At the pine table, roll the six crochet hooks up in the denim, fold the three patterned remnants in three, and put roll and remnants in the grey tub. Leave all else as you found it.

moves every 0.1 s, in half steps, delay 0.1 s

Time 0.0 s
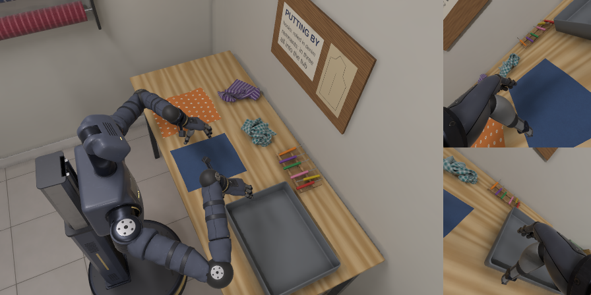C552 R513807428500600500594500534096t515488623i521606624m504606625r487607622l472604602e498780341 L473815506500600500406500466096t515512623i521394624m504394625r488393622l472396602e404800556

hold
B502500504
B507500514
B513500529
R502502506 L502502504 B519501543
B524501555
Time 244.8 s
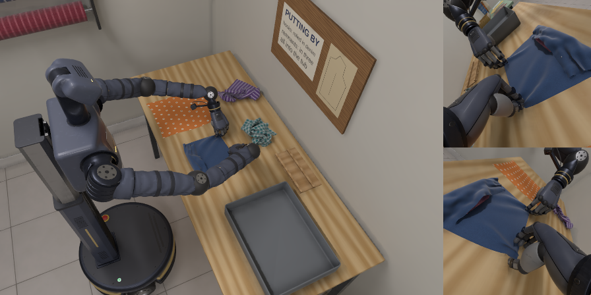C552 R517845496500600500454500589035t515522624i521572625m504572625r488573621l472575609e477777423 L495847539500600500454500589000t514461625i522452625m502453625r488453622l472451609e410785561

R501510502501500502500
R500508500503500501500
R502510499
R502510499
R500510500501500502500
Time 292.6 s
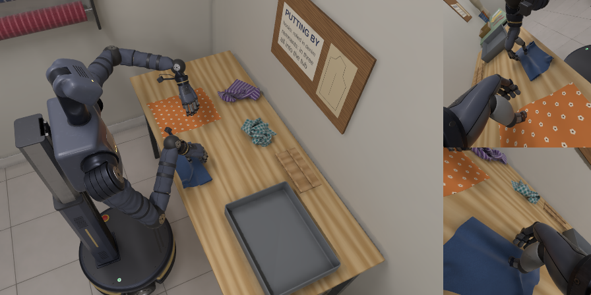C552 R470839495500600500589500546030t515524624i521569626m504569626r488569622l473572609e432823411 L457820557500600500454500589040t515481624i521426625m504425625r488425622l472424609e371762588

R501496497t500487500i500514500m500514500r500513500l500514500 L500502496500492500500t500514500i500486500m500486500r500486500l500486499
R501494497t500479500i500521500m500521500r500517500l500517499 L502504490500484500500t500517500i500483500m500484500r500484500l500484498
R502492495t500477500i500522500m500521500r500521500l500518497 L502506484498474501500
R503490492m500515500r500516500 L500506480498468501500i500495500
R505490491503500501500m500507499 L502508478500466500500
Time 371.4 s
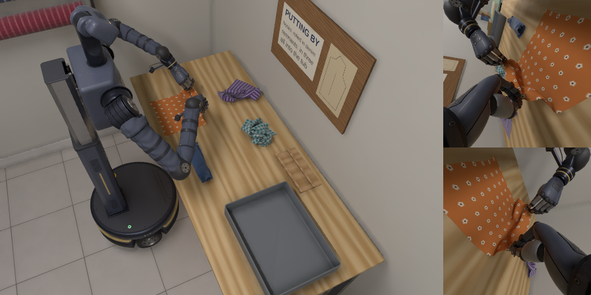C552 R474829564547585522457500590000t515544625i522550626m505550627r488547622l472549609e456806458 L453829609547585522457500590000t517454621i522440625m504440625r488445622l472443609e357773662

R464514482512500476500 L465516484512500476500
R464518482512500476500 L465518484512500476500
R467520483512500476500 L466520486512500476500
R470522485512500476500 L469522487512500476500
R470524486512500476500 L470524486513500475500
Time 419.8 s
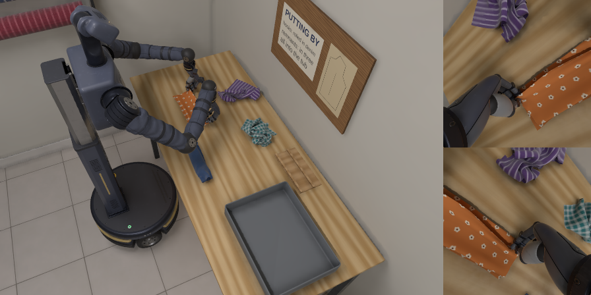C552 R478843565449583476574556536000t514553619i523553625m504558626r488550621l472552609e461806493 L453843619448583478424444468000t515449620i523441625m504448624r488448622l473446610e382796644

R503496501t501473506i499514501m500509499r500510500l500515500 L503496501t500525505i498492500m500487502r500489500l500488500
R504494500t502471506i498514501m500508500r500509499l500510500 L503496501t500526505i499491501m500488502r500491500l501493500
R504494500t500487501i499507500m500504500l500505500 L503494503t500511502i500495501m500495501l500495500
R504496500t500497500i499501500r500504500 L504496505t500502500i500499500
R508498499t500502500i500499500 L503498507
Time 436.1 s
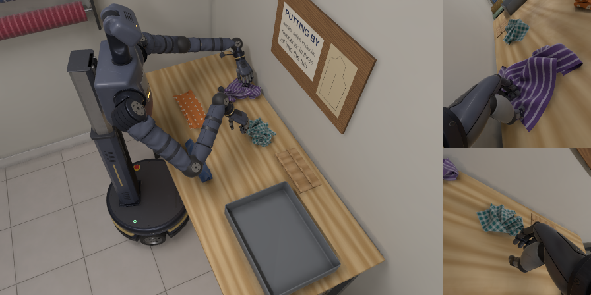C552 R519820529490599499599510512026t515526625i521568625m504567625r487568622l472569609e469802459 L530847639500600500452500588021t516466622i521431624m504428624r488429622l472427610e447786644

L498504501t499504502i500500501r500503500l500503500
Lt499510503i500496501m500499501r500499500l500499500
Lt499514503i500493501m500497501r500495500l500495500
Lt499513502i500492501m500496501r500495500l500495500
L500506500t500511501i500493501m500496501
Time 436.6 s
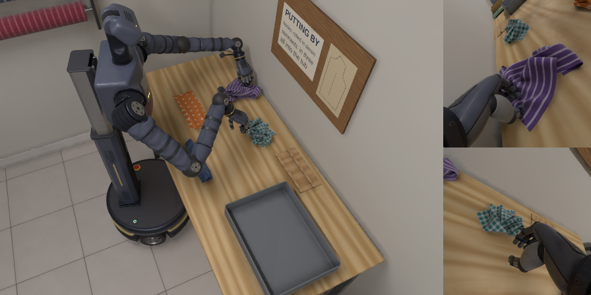C552 R519820529490599499599510512026t515526625i521568625m504567625r487568622l472569609e469802459 L530847639500600500452500588022t515470623i521434624m504431624r488431622l472429610e447786644

Lt500508501i500495501m500497501
Lt500507501
Li501496501m499498501
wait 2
Lt500502500
L498508501500500500500i500498500
L496508502497500499500t500501500m500498500
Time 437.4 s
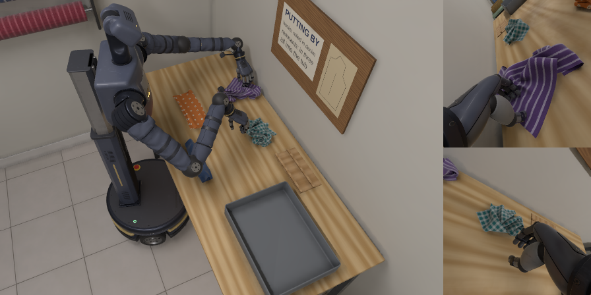C552 R519820529490599499599510512026t515526625i521568625m504567625r487568622l472569609e469802459 L530847639500600500452500588038t515480625i521427626m504428625r488427622l472426610e447786644

L496508502495500498500t501500500i499500500m500499500r500503500l500503500
L498508501t501492499i500505499m501503499r500506500l500505500
Lt501482496i500510498m501506498
L498508496t503472492i500515497m500508498
L500506496497500499500t502476492i499513497m500507498r500502500l500502500
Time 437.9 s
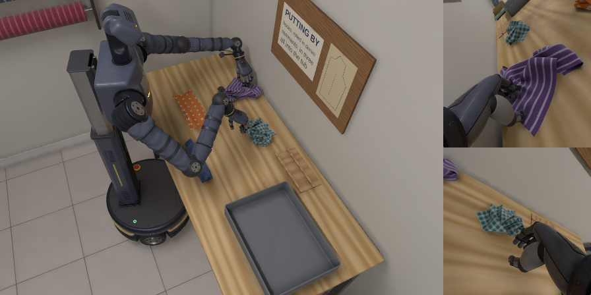C552 R519820529490599499599510512026t515526625i521568625m504567625r487568622l472569609e469802459 L530847639501600498452503588028t515473623i521431624m504430624r488433622l472430610e446787644

Lt499509503i500497501m500498501l500502500
L499502498t499508504i500498501m500500501r500504500l500505500
Lt500500501i500502500m500502500
L501504497t501490497i500505499
Lm500503500r500502500l500502500
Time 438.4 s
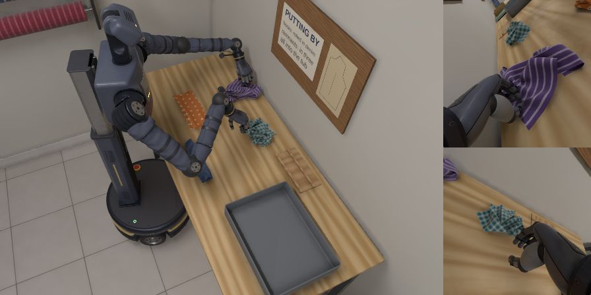C552 R519820529490599499599510512026t515526625i521568625m504567625r487568622l472569609e469802459 L530848638502600497452504588011t516462621i521439623m504435624r488437622l472435610e446787644

L500502500t500495499i500503500r500502500
L500502500m500502500r500502500l500502500
L500502500499500498500i500503500m500502500r500502500l500502500
Lt500499500i500502500r500502500l500502500
Lt500501501i500500501m500500501r500502500l500502500
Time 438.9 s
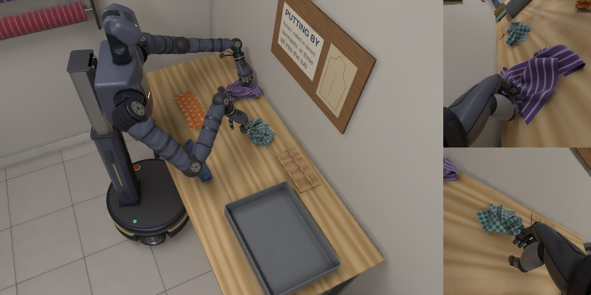C552 R519820529490599499599510512026t515526625i521568625m504567625r487568622l472569609e469802459 L530848638503600496452505588001t516457621i521442623m504439623r488440622l472438610e446787644

Lt499503502i500499501r500502500
L500504500t499504502r500502500l501502500
Lt499505502i500498501m500500501r500502500
Ll500502500
Lr500501500
Lr500501500
Lt499504501r500501500l500501500
Lt499505501r500499500l500499500
Lt499505502i500500501m500502501r500497500l500497500
Lt500499500i500501500m500501500r500501500l500500499
Lt501492498i500504499m500502499l500502500
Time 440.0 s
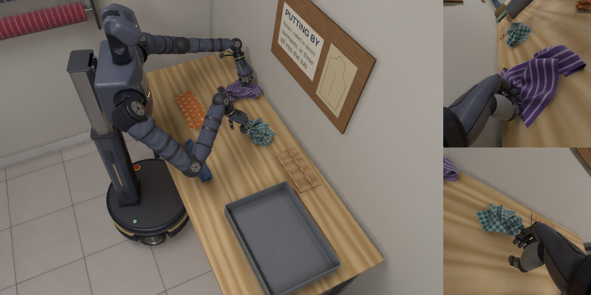C552 R519820529490599499599510512026t515526625i521568625m504567625r487568622l472569609e469802459 L530847637503600496452505588005t515461623i521442625m504440625r488442622l472440609e446787644

L499506503t501488496i500506498m500503498r500503500l500503500
Lt501489496i500506498m500503499
Lt502482492i499510496m500505498
L498504501t503478490i499513495m500505498
Lt503474486i499516493m500506497r500501500
L500502500t504473486l500501500
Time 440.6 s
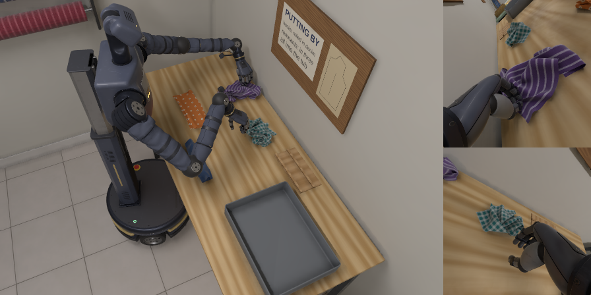C552 R519820529490599499599510512026t515526625i521568625m504567625r487568622l472569609e469802459 L530847638503600496452505588000t516457622i520443625m504444624r488445622l472444609e446787644

Li499517493m500506498r500501500
hold
Lt504473486i500518493m501506498r500501500l500501500
L501502502t505472485
Li500519492m501506497r500501500
Lm500507497r500501500l501501500
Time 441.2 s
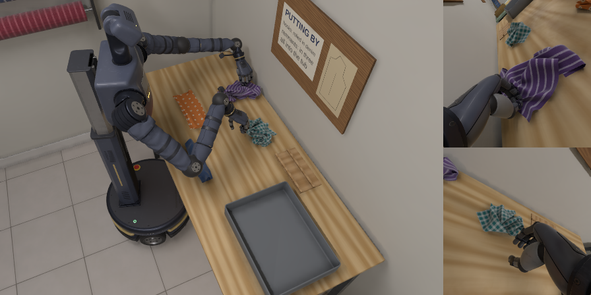C552 R519820529490599499599510512026t515526625i521568625m504567625r487568622l472569609e469802459 L530847638503600496452505588000t516456622i521442625m504445624r488447622l472445609e446787644

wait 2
Lt506472485
hold
Li504520492
L498498501
L497494499r500501500
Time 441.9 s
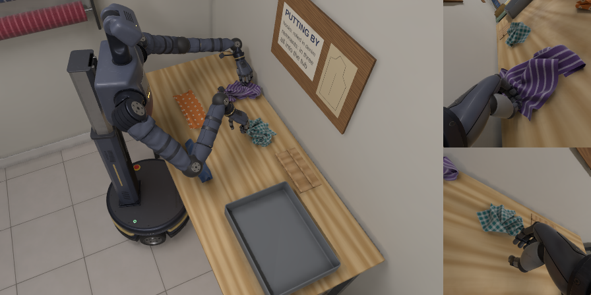C552 R519820529490599499599510512026t515526625i521568625m504567625r487568622l472569609e469802459 L530847638503600496452505588000t515456622i520442625m504446624r488448622l473446609e446787644

L497484499t504472485l500501500
L496472495498500501500m501507497e491488515
L493466494
L493462494
L490458491497496497500
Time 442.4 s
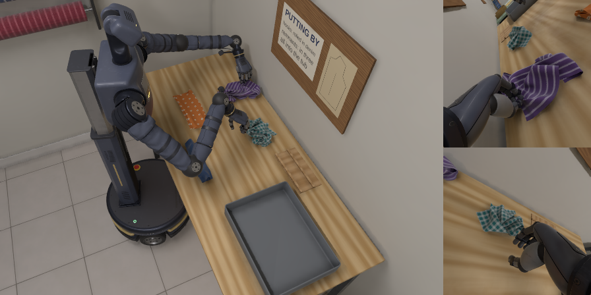C552 R519820529490599499599510512026t515526625i521568625m504567625r487568622l472569609e469802459 L529841637502600496452505588000t515455622i523443625m504445624r488449622l473447609e444786647

L487450490493490494500
L486440486488486492500
L483430481485482489500
L481424475485482489500
L480416474485482491500
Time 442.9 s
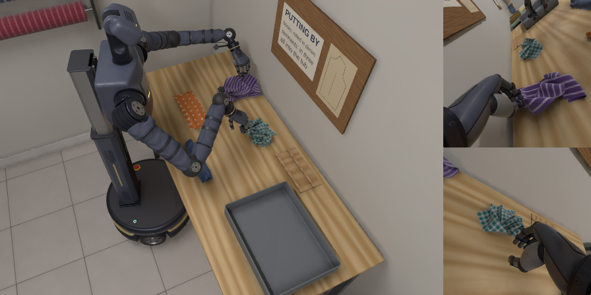C552 R519821529490599499599510512026t515526625i521568625m504567625r487568622l472569609e469802459 L526825633511599488443516580000t515455622i523443625m504445624r488449622l473447609e433785655

L479412472487482490500
L476412469486482488500e449476532
L476414469485482489500e454472530
L478416472485482489500
L478418472486484486500
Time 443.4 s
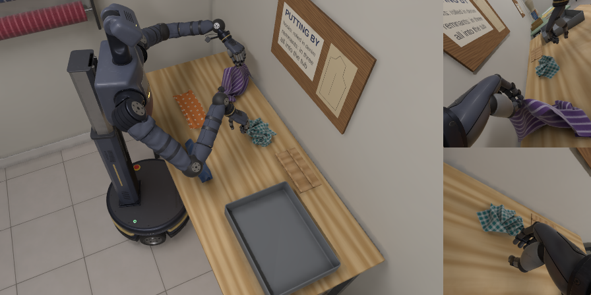C552 R519820529490599499599510512026t515526625i521568625m504567625r487568622l472569609e469802459 L520801624523595478433532567000t515454622i523443625m504445624r488449622l473447609e420780663

L478422472487484484500
L478424472488484481500
L477424471488484481500
L477424471488486481500
L477426471487486479500
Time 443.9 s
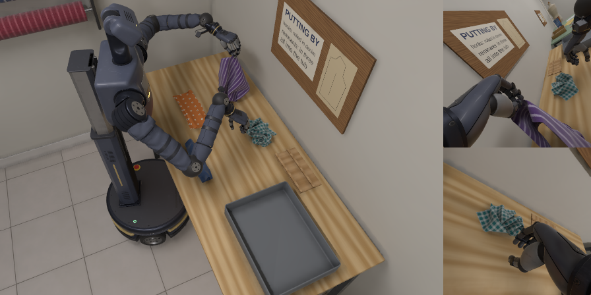C552 R519820529490599499599510512026t515526625i521568625m504567625r487568622l472569609e469802459 L514777616544586472430552550000t515454622i523443625m504445624r488449622l473447609e406769669

L477426471487484479500
L477424471488484481500
L476424469488484481500
L475426467488486481500
L475428465488486481500
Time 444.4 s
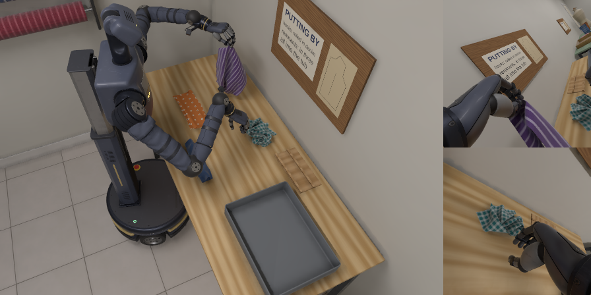C552 R519820529490599499599510512026t515526625i521568625m504567625r487568622l472569609e469802459 L508756607563572471436569533000t515454622i523443625m504445624r488449622l473447609e398759672

L476430469488484481500
L482442477489486485500
L488460486494490490500
L492480492498496494500
hold
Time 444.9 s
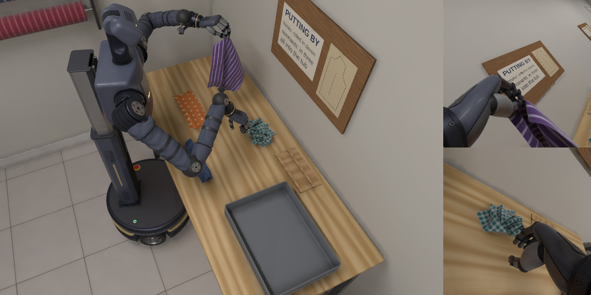C552 R519821529490599499599510512026t515526625i521568625m504567625r487568622l472569609e469802459 L504743602573563473441578522000t515454622i523443625m504445624r488449622l473447609e403769670

hold
hold
L502500499
hold
hold
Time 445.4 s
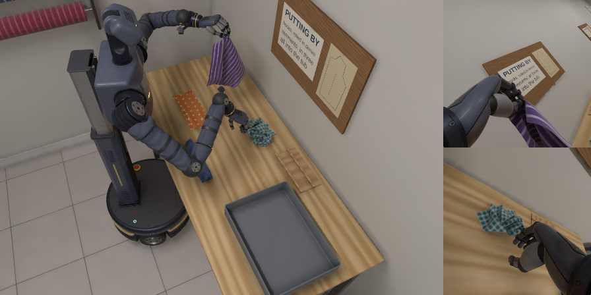C552 R519820529490599499599510512026t515526625i521568625m504567625r487568622l472569609e469802459 L504743602573562473442578522000t515454622i523443625m504445624r488449622l473447609e403769670

hold
hold
hold
hold
hold
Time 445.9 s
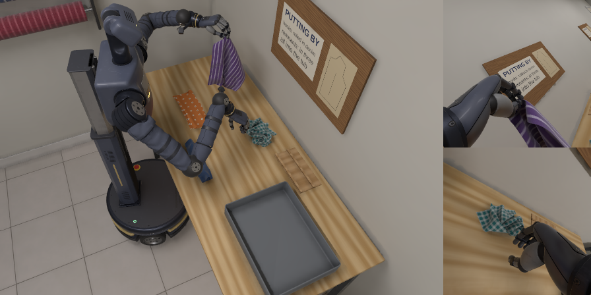C552 R519820529490599499599510512026t515526625i521568625m504567625r487568622l472569609e469802459 L504743602573562473442578522000t515454622i523443625m504445624r488449622l473447609e403769670

hold
hold
hold
hold
hold
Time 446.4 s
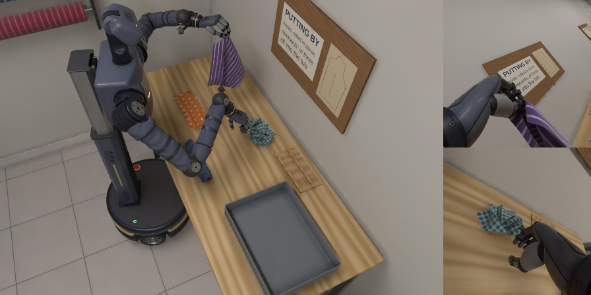C552 R519820529490599499599510512026t515526625i521568625m504567625r487568622l472569609e469802459 L504743602573562473442578522000t515454622i523443625m504445624r488449622l473447609e403769670

hold
hold
hold
hold
hold
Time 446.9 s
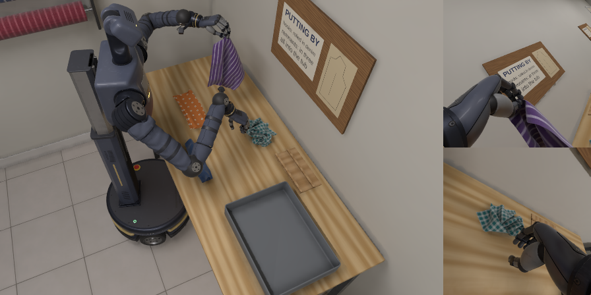C552 R519820529490599499599510512026t515526625i521568625m504567625r487568622l472569609e469802459 L504743602573562473442578522000t515454622i523443625m504445624r488449622l473447609e403769670

hold
hold
hold
hold
hold
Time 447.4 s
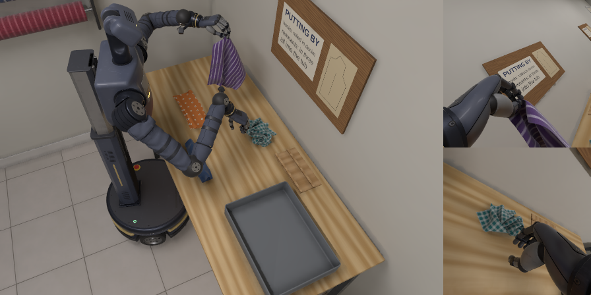C552 R519820529490599499599510512026t515526625i521568625m504567625r487568622l472569609e469802459 L504743602573562473442578522000t515454622i523443625m504445624r488449622l473447609e403769670

hold
hold
hold
hold
hold
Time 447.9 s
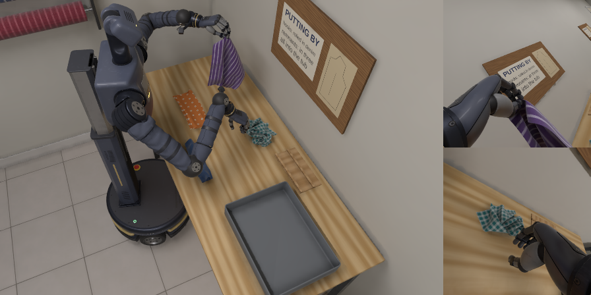C552 R519820529490599499599510512026t515526625i521568625m504567625r487568622l472569609e469802459 L504743602573562473442578522000t515454622i523443625m504445624r488449622l473447609e403769670

hold
hold
hold
hold
hold
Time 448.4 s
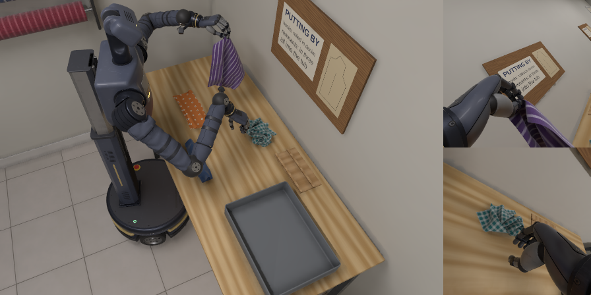C552 R519820529490599499599510512026t515526625i521568625m504567625r487568622l472569609e469802459 L504743602573562473442578522000t515454622i523443625m504445624r488449622l473447609e403769670

hold
hold
hold
hold
hold
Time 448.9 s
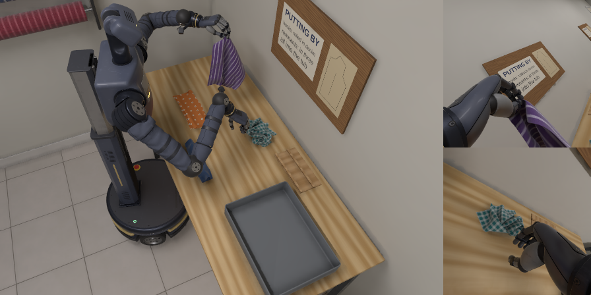C552 R519820529490599499599510512026t515526625i521568625m504567625r487568622l472569609e469802459 L504743602573562473442578522000t515454622i523443625m504445624r488449622l473447609e403769670

hold
hold
hold
hold
hold
hold
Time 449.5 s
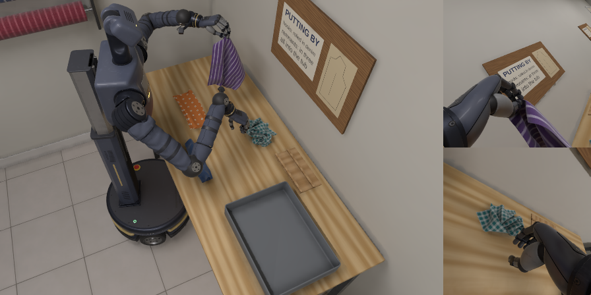C552 R519820529490599499599510512026t515526625i521568625m504567625r487568622l472569609e469802459 L504743602573562473442578522000t515454622i523443625m504445624r488449622l473447609e403769670

hold
hold
hold
hold
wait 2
R499496498506502500500t500498500i500502500m500503500r500503500l500503500 L502500499500496500500
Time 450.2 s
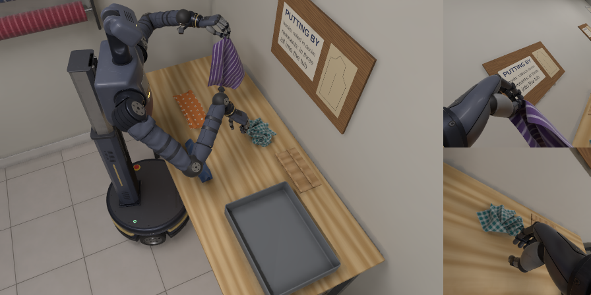C552 R519820529490599499599510512026t515526625i521568625m504567625r487568622l472569609e469802459 L504743602573562473442578522000t515454622i523443625m504445624r488449622l473447609e403769670

R497494497514504498500t500489500i500511500m500511500r500511500l500511500 L507500495500490500500
R495490493520504496500t500489500i500511500m500512500r500511500l500511500 L511500491500486500500
R495488493526506495500l500508500 L512498488500484500500
R493488494529508497500r500503500 L512500488500482500500
R493490494531508496500 L513500490501480502500
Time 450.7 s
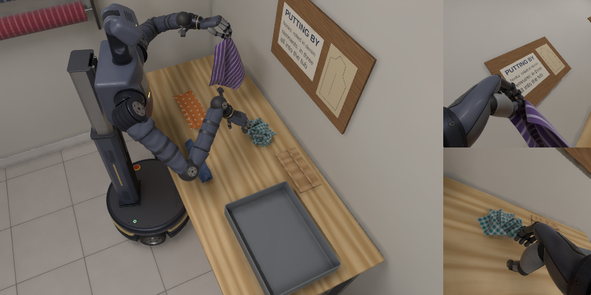C552 R518818529493598516599506509049t515515625i521579625m504579625r487579622l472581610e463806454 L507743600576562481440578515000t515454622i523443625m504445624r488449622l473447609e414776666

R493490494531508496500t500499500 L513498490501480502500
R493490494529508497500 L512498488500480500500
R496490495529506497500 L512500488500480500500
R497490497530506494500 L512500488500480500500
R495492498530508494500 L512500488500480500500
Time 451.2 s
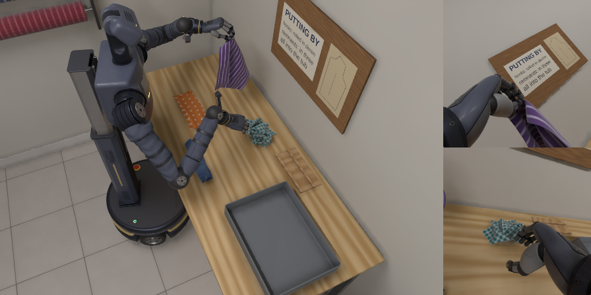C552 R517815529498591540600501504050t515514625i521579625m504580625r487580622l472582610e454810449 L510743598578563494437578505000t515454622i523443625m504445624r488449622l473447609e427781660

R494492496529508497500 L512500488501480502500
R497494497529508497500 L511500489501480502500
R497494497529508497500 L511500489500480500500
R496494500531508496500 L511500489500482500500
R496494500531508496500 L510498487501482502500
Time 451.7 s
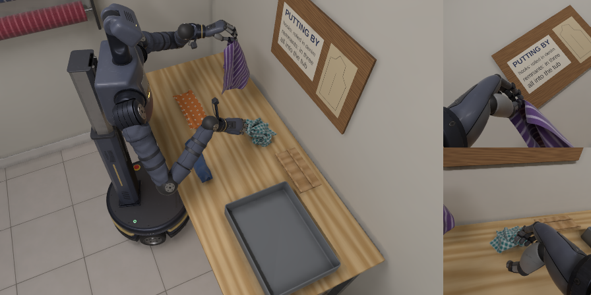C552 R516813529505577564600496496050t515514625i521579625m504580625r487580622l472582610e442815445 L514743596577563509437577493000t515454622i523443625m504445624r488449622l473447609e442783650

R496496502529508497500 L510498487501480502500
R499496503528508495500e456512499 L510500487501480502500
R497498503530508494500 L508500488500480500500
R496498506531506496500 L507500486500480500500
R495498509529506497500 L507500486500480500500
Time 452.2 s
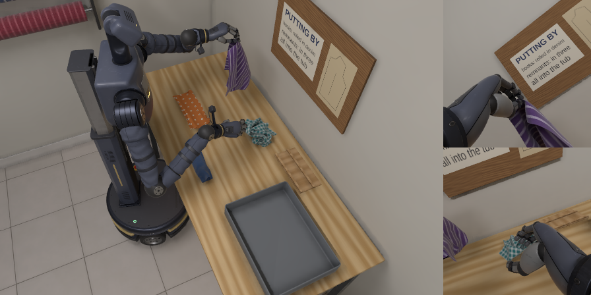C552 R516811530514556582599494488050t515514625i521579625m504580625r487580622l472582610e429819445 L516743593574564522439577481000t515454622i523443625m504446624r488449622l473447609e454782640

R497498508529508497500 L508500488501482502500
R496498510531508496500 L511498489499482503500e533482469
R496498512531508496500 L510498487498480501500e532484467
R497498514528508495500 L508498488500480500500e527512445
R495498515528508495500 L507500486501480502500e521542420
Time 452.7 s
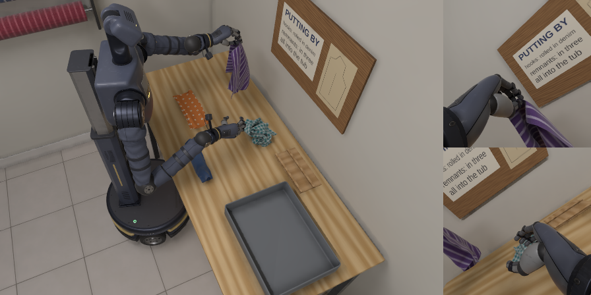C552 R515809533521530593598495480050t515514625i521579625m504580625r487580622l472582610e418823451 L518743590568565535443576470000t515454622i523443625m504446624r488449622l473447609e463779630

R496500517529508497500 L507502486499480503500e515546411
R497500519531508496500 L508500488500480500500e510536420
R496500521531508496500 L508500488500480500500e507526430
R495500519529508497500 L506500489500482500500e506516437
R498500516523506497500 L504500490500484500500e504510453
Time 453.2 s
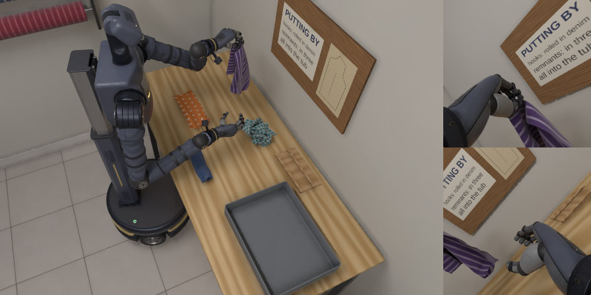C552 R515808538529503596596498471050t515514625i521579625m504580625r487580622l472582610e410826460 L520743587559566546448575459000t515454622i523443625m504446624r488449622l473447609e467788609

R498500512516504498500 L503500492500488500500e502508469
L502500495
R499500503
R501500502500500500500
hold
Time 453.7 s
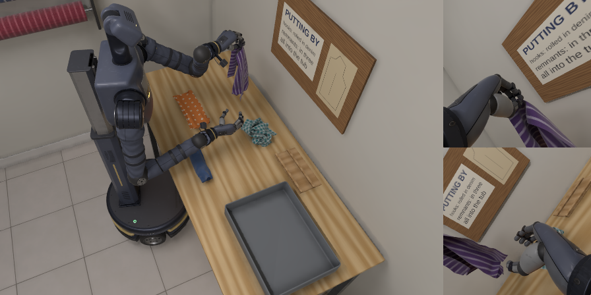C552 R514807541532490594595500468050t515514625i521579625m504580625r487580622l472582610e408827464 L521743586555566551452575455000t515454622i523443625m504446624r488449622l473447609e468790601

R500500500
hold
hold
hold
hold
